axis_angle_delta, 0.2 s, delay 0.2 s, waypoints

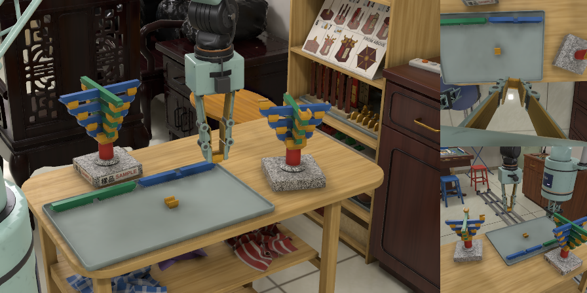R 678 293 198, 1 1 -100, 99 -16 1, 27. Base. Camera -79 -1015 923, 46 78 -43, 86 -51 -1

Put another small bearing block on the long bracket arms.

position: 1.6 -0.2 5.3; rotation: -0.21 0.26 0.94 2.2; gripper: 0.0
base: 0.0 0.0 0.0
